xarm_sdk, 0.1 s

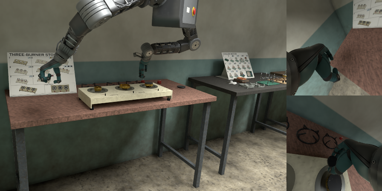R 292 -280 143, 0 -1 -100, 51 -86 1, 41, tips 15 17 124, 24 73 125, 6 74 125, -10 43 56. L 487 399 176, 1 -1 -100, -92 -39 0, 18, tips 17 -24 106, 17 -71 107, 6 -43 74, -10 -40 66. Base. Camera -439 1311 490, 39 -88 -27, -90 -42 6
right.set_servo_cartesian([292.4, -280.4, 142.6, 179.7, 0.3, 30.9])
right.set_gripper_position(363)
right.move_thumb(15.4, 17.2, 124.2)
right.move_index(23.8, 72.6, 125.4)
right.move_middle(6.4, 73.8, 125.1)
right.move_ring(-9.8, 43.1, 56.0)
left.set_servo_cartesian([486.6, 399.3, 176.5, -179.9, -0.5, -67.3])
left.set_gripper_position(163)
left.move_thumb(16.7, -23.6, 106.3)
left.move_index(17.2, -70.7, 107.1)
left.move_middle(6.0, -43.4, 74.2)
left.move_ring(-9.8, -40.2, 65.8)
base.move(0.0, 0.0, 0.0)

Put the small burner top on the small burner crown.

right.set_servo_cartesian([316.0, -231.3, 143.6, 179.6, -0.2, 40.9])
right.set_gripper_position(233)
right.move_thumb(16.3, 32.2, 121.4)
right.move_index(22.8, 65.1, 123.6)
right.move_middle(6.3, 66.3, 123.2)
right.move_ring(-9.8, 43.2, 56.0)
left.set_servo_cartesian([486.8, 399.1, 176.6, -179.9, -0.6, -67.3])
left.set_gripper_position(164)
left.move_thumb(16.7, -23.5, 106.3)
left.move_index(17.2, -70.8, 107.2)
left.move_middle(6.2, -43.2, 73.5)
left.move_ring(-9.8, -40.2, 65.9)
base.move(-0.1, 0.0, 0.0)
